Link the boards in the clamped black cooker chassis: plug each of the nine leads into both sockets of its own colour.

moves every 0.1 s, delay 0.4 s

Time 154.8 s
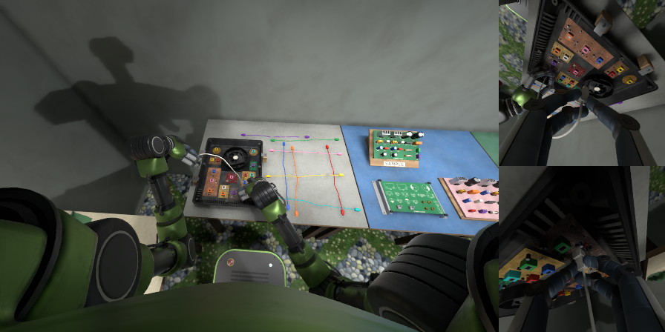C558 R493685330444580519446482418000t500489647i512510643m488496637e563654236 L451647349554583513455515588000t500511647i512491644m488503638e445654263

R501497499
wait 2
Rt500502498i500494497m500508507
Rt500484498i500511498m500522509
Rt500488496
Rt500488495i500510497m500518504
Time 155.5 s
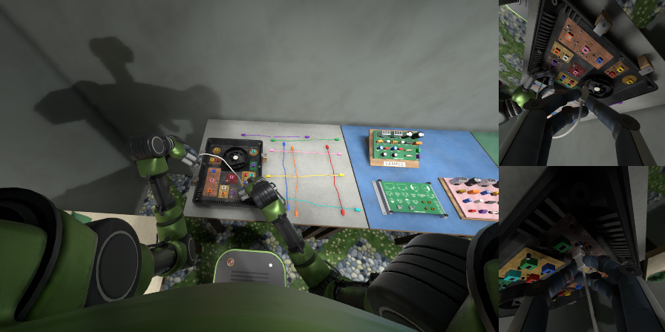C558 R493684330444581518446481418000t500489647i512510643m488496637e563654236 L451647349554583513455515588000t500511647i512491644m488503638e445653262

Rt500494499i500507501m500518502
Rt500500502i500500504m500515501
Rt500503503i500495504
Rt500504502i500494503
Rt500503501i500496503
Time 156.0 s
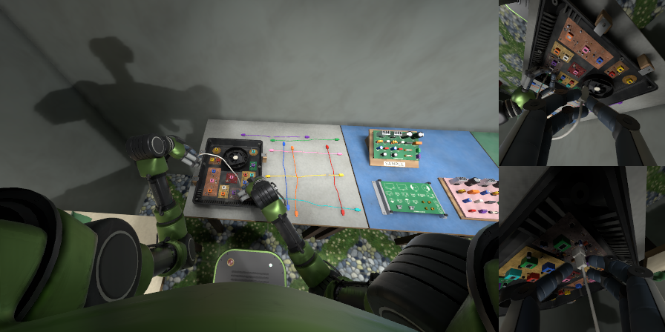C558 R493684330444581519446481418023t500477643i512518641m488516645e563654236 L451647349554583513455515588000t500511647i512491644m488503638e445654262

Ri500499502
hold
hold
R508488498
R517475497
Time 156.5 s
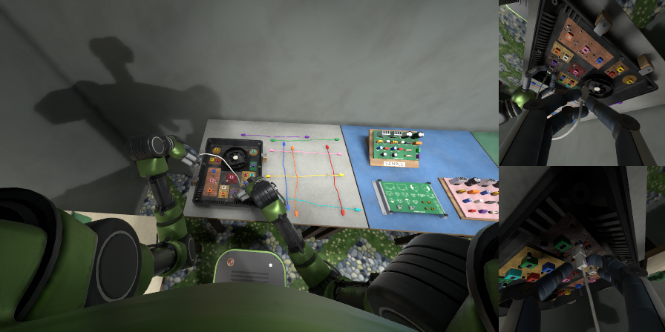C558 R493684330444581518446481418028t500478645i512516645m488530646e563654236 L451647349554583513455515588000t500511647i512491644m488503638e445654262

R527457497499502499500 L501500498
R533445497498503498500 L502501496
R536436497497506496500 L506506491
R538434496495508494500 L509510485500500499500
R545439494494511493500 L512514482500500498500
R553448491493512492500 L513516481500500497500
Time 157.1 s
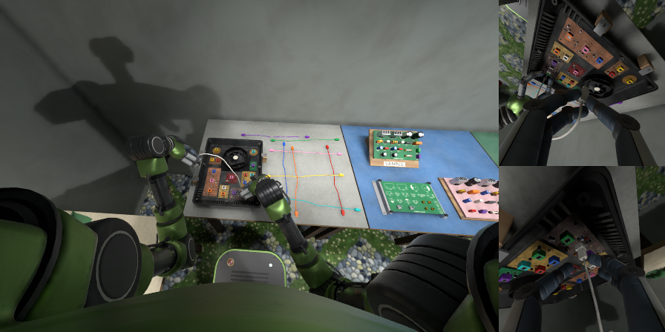C558 R498677330444581519446481418027t500479646i512516646m488531646e563654235 L451647349554583513455515588000t500511647i512491644m488503638e445654262

R563465488492514491500 L514518483500499497500
R569480486491515490500 L514518485500499497500
R573496485490516489500 L515519487500499496500
R573507484490516489500 L515520488500500496500
R573515484490516489500 L515521490500500496500
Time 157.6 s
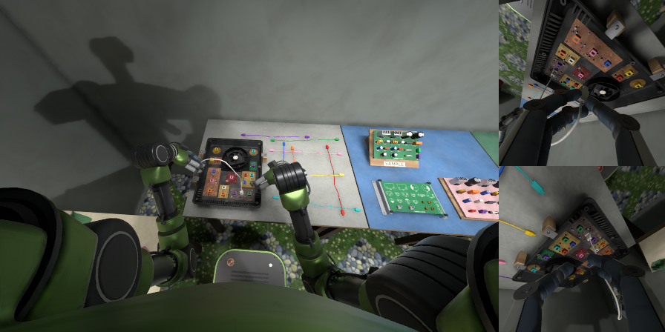C558 R516652328453586520435481427027t500479646i512516646m488531646e558655243 L454652344555582513456516588000t500511647i512491644m488503638e447654254

R573518484491517489500 L515522493500500496500
R573519484491517489500 L515523495
R573520484491516488500 L515523496499500497500
R573521484490516489500 L514522497
R573521484491515489500 L513521498
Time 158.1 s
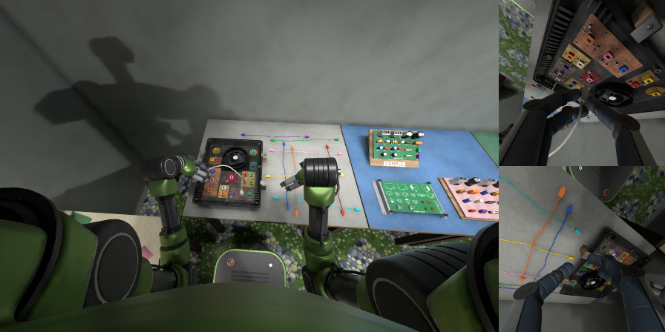C558 R545649323470594516418483446027t500479646i512516646m488531646e558655244 L460660339559579513456519588000t500511647i512491644m488503638e449655242

R573522484492514490500 L510518498
R572524484493513490500 L508516498
R570530484493512491500 L506514498
R565536485494510492500 L506513498
R551543488496507494500 L505512499
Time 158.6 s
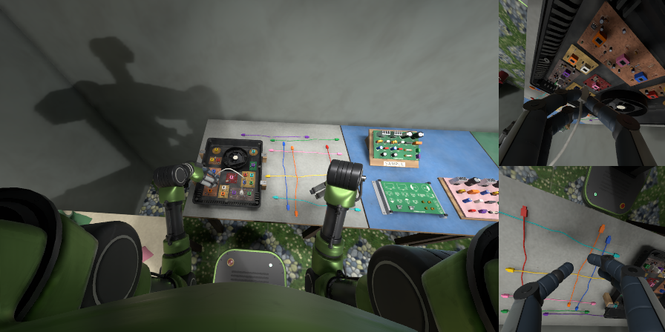C558 R576658317487599509406490468027t500479646i512516646m488531646e558655239 L466670338562577512457521588000t500511647i512491644m488503638e450654235

R535548491497505496500 L504511499
R519544495 L503509499
R508536497 L502506499
R502522498 L501503499
L500501499
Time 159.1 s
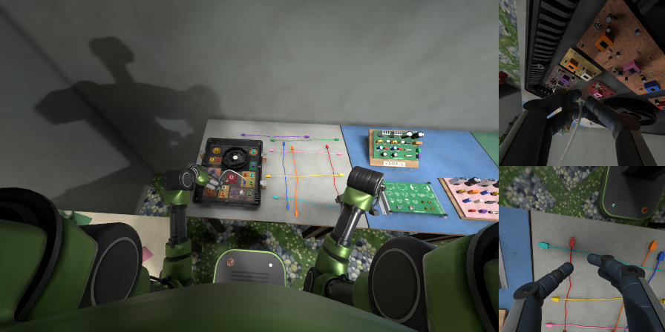C558 R605671311498600501401498484027t500479646i512516646m488531646e557655238 L469676337562577512457521588000t500511647i512491644m488503638e450653232

R500503499
hold
hold
hold
hold
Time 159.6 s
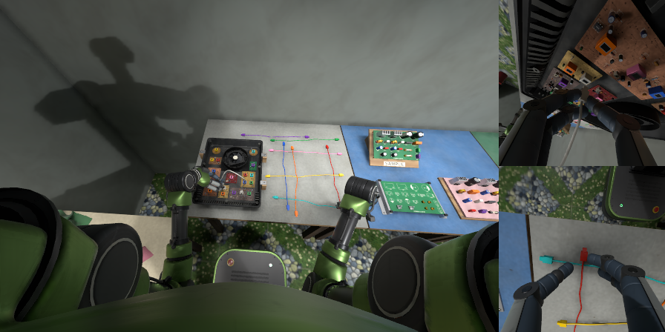C558 R609684310500600499401500486027t500479646i512516646m488531646e555654234 L470679337562577512457521588000t500511647i512491644m488503638e449653232

Rt500484493i500519491m500505489 L501503498500499500500
Rt500488484i500516484m500501484 L503507498500499501500
Rm500500486 L504508498500501501500
Rt500501489i500501491m500494492 L504506499500504501500
Rt500507496i500493497m500491498 L502504500500506500500
Rt500510499i500493500m500494500 L502504500500508500500
Rt500505500i500495500m500495500 L500503500501509500500
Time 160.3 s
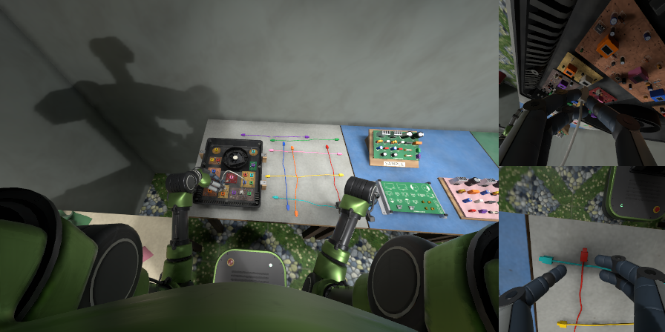C558 R609684310500600499401500486044t500469637i512528636m488531635e555654234 L471681337562578513456521587000t500511647i512491644m488503638e449653231

Rt500505500i500495500m500495500 L500502499501508500500
Rt500503499i500497499m500497499 L500503499500499500500
Rt500510495i500493497m500493497 L500503498500489500500
Rt500503499i500498499m500498499 L500503498500481500500
Rt500507497i500494498m500494498 L500504498500481500500
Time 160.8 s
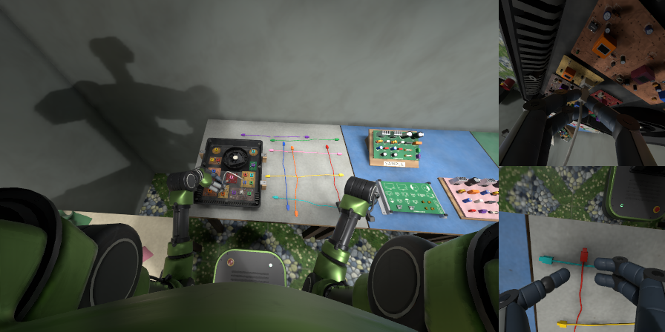C558 R609684310500600499401500486031t500476630i512524631m488524631e555654234 L472682337562578507464521591000t500511647i512491644m488503638e449653233

Rt500497503i500501502m500501502 L500505498500492500500
Rt500497502 L500506499500505500500
L499508499499510500500
L500509499
Rm500501500 L500511499499503500500
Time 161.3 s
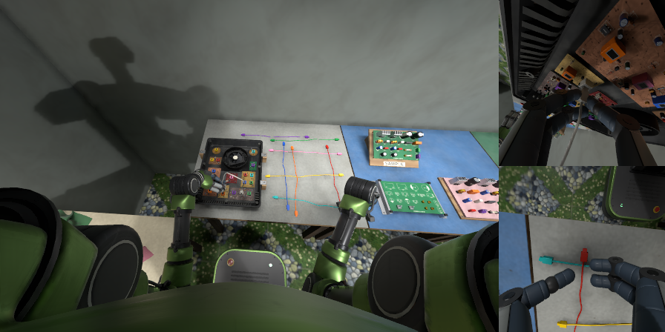C558 R609684310500600499401500486017t500483627i512517629m488517629e555654235 L472683337561578517450520584000t500511647i512491643m488503638e449653229

L500512498500499500500
L500513498
L500512499
hold
hold
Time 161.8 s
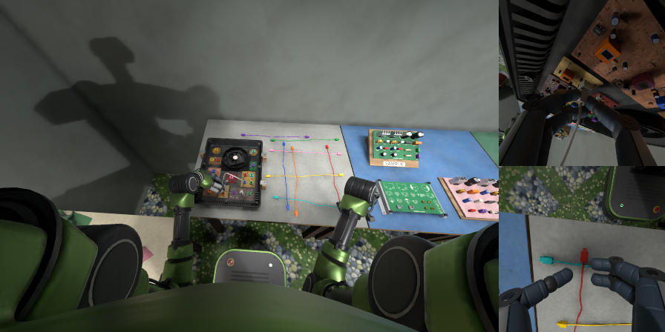C558 R609684310500600499401500486022t500480629i512519631m488519631e555654234 L472684338562578512457520588000t500511646i512491643m488503638e449653231

L500506498m500503498
L500502498m500506497
L500501498m500508495
Lm500504497
L500501499499500500500m500502498
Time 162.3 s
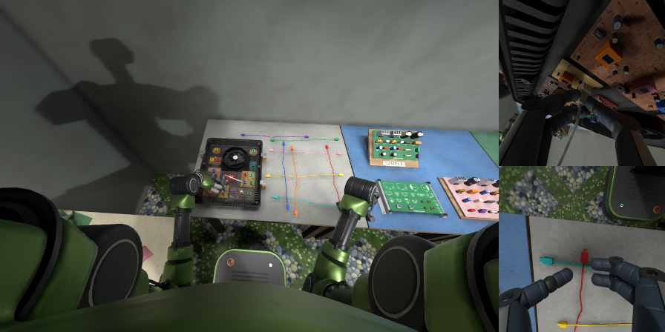C558 R609684310500600500401500486022t500480629i512519631m488519631e554654235 L472685338562577514456520588000t500510646i512490642m488503637e449653230

hold
hold
hold
hold
hold
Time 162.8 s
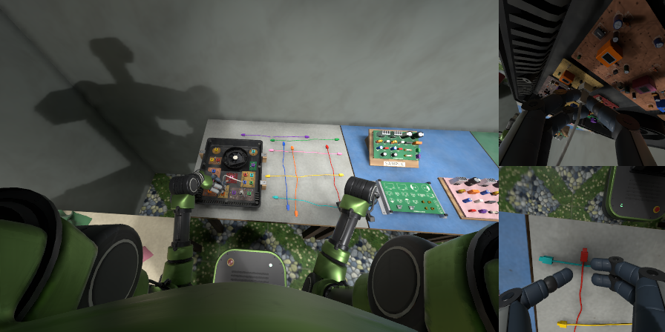C558 R609684310500600499401500486022t500480629i512519631m488519631e555654234 L472684337562578513456520587000t500511646i512491642m488503637e449653230

L500500499
L500498499
L500497499
hold
L500497499
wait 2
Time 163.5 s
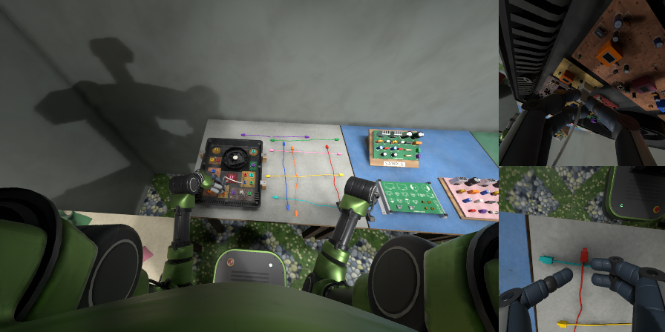C558 R609684310500600499401500486022t500480629i512519631m488519631e555654234 L472684337562578513456521587000t500511647i512491643m488503637e449653230

Lt500513499i500488499m500479509
Lt500514497i500490498
Lt500511495i500490497m500479508
Lt500511499i500491500m500481504
Lt500502501i500498503m500484501
Lt500498503i500503504m500487501
Li500506503m500493500
